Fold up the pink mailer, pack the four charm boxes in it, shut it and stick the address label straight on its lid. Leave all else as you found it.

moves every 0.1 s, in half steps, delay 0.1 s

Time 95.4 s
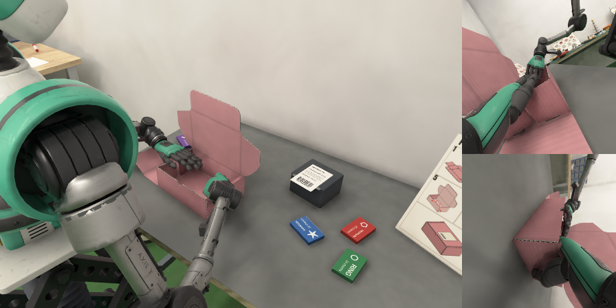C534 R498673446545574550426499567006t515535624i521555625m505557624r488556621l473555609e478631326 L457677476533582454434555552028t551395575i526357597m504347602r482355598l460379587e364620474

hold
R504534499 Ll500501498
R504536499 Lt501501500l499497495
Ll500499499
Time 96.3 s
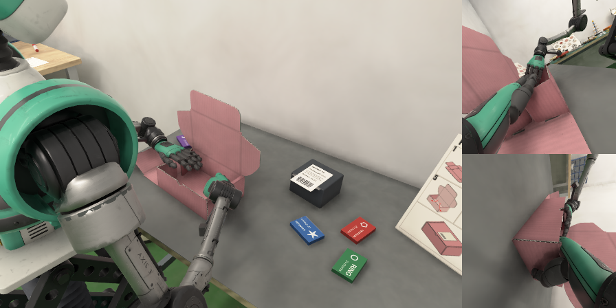C534 R498673446545574550426499568006t515535624i521555625m505557624r488556621l473555609e478631327 L456678476532582453434555551027t550394574i526357597m504347602r482355598l460376583e365620474

hold
Ll500501502
hold
Ll500500501
Rt501507498i500498499 Ll500501502
R503538500t500502500i500499500
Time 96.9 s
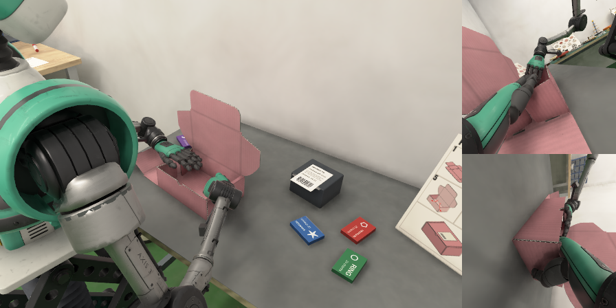C534 R498673446545574550426499568006t515535624i521555625m505557624r488556621l473555609e478631327 L457678476532582453434555551028t550395574i526357597m504347602r482355598l460376584e364620474

Rt500499500i500501500m500501500r500501500l500501500
R503540500t500499500i500502500m500502500r500502500l500502500
R503540500t500499499i500502500m500503500r500503500l500503500 Ll500501501
R503542500i500502500m500501500
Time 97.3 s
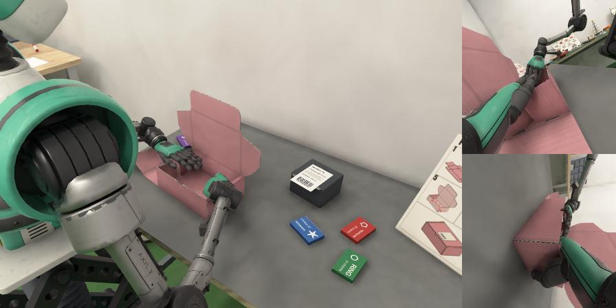C534 R498673446544575550426498567010t514532625i521556625m505558624r488557621l473556609e478631327 L457677476532582453434555551028t550395574i526357597m504347602r482355598l460377585e364620474

hold
Rt501502500 Ll500500499
hold
hold
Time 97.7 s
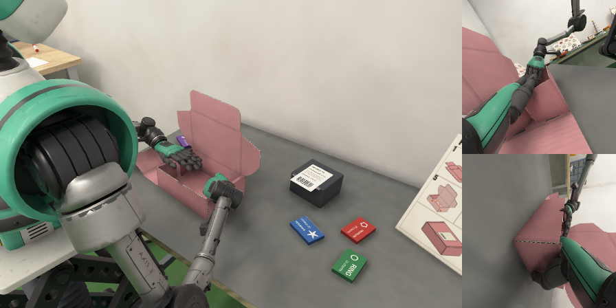C534 R498673447543575550425498566013t514530624i521558625m505559624r488559621l473558609e478631327 L457678476532582453434555551028t550395574i526357597m504347602r482355598l460378586e364620474

R503532497
R504526496t502503499 L504510499
R504520496 Ll500499500
R503512494t502503499 L501508499
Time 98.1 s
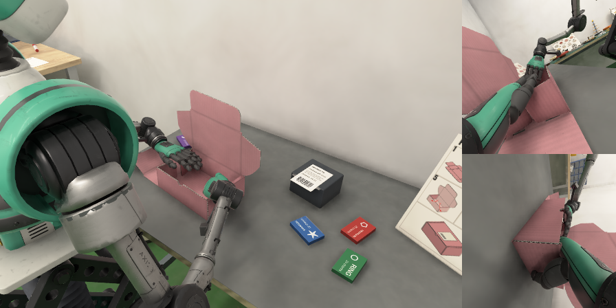C534 R498673446543575550425498566013t514531624i521558625m505559624r488559621l473558609e478631327 L457678476532582453434555551028t550395574i526357597m504347602r482355598l460377584e364620474

R502506496t501503499 Ll500501501
R502502496 L500506500l500502502
hold
Rt499502500 Ll499501501
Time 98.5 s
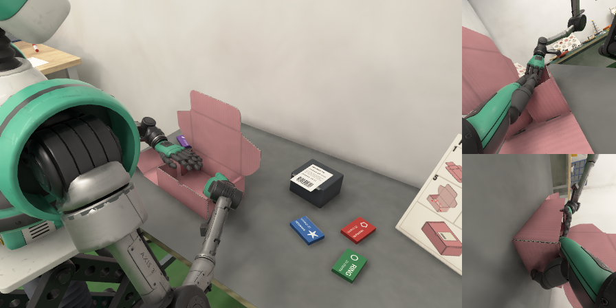C534 R498672446544574551425499566012t516532624i521558625m505559624r488559621l473558609e478630326 L457677476532582453434555551028t551395574i526357597m504347602r482355598l461377585e364620474

hold
hold
R502506496
R502504496t498502500 L500506497
R500500497 L500504497
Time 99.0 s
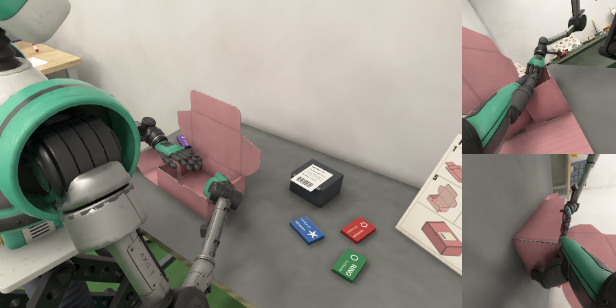C534 R498672446545573552425499566011t516533624i521558625m505559624r488559621l473558609e478630325 L457677476532582453434555551028t551395574i526357597m504347602r482355598l460378585e364620474

R500498497
R500496497 L500502500
R501496499t499501499
Lt500500499
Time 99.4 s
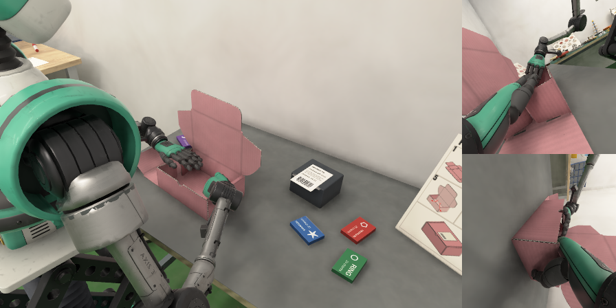C534 R498671446545572553424499565012t514533624i521560626m505559624r488559621l473558609e478630324 L457677476532582453434555551028t551395574i526357597m504347602r482355598l460378585e364620474

Rt500500499i500498499
Ri500497499
Lt502500500
Rt501502501i500499500m499499501r500498500l500497500 Lt503501501l501500500
Rt501503501i500501500m499497501r500496500l500495500 Lt501501501
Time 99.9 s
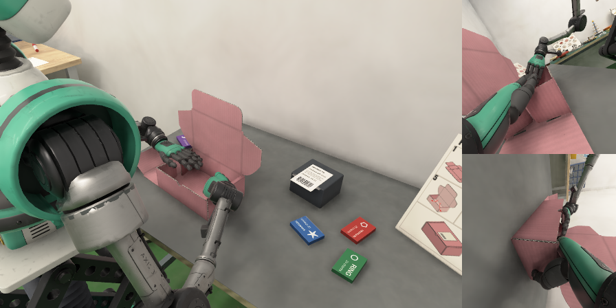C534 R498671446544572554424498565012t514533623i521559625m504559624r488559621l473558609e479629324 L457677476532582453434555551028t553395573i526357597m504347602r482355598l460378585e364620474

Rt501501501m500496501r500496500l500495500 Lt499500501
Rt501502500i500498500m501500500r500497500l499500500
Rt501510497i500494499m500499499r500499499l500501500
Rt502519493i500490497m500497498r500498499 Lt498500500
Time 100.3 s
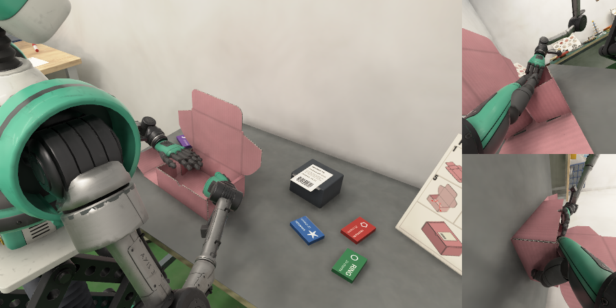C534 R498671446544572554424498565011t515533625i521560625m504558626r487556622l472555609e479629324 L457677476532582453434555551029t553396574i526357597m504347602r482355598l461378585e364620474

Rt503523491i499489496m500495497r501497499
Rt502521492i499492497l500499500 Lt499500500
Rt502521492i499491497m500495498l500498499 Lt501500500l499500501
Rr500497499 Lt502500500
